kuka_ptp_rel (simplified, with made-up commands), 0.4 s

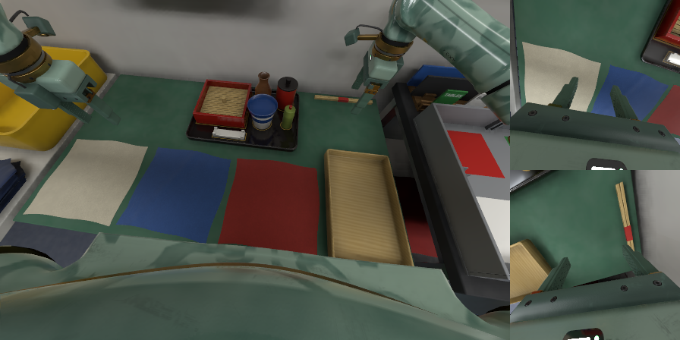R joints 91 36 -71 76 120 -121 -1, 610 -248 88, 0 1 -100, 99 -17 0, 96. L joints 112 84 -89 125 132 -115 80, 412 380 149, 8 -1 -100, 1 -100 1, 60. Torso joints 229. Base. Head 6 64. Camera 176 6 440, 43 4 -90, 10 -100 0

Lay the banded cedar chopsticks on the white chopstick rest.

R: PTP_REL {A1 -3.23, A2 -5.90, A3 3.03, A4 -13.52, A5 -7.96, A6 4.20, A7 -16.75}
L: PTP_REL {A1 0.02, A2 0.03, A3 0.01, A4 0.07, A5 0.02, A6 -0.02, A7 0.05}
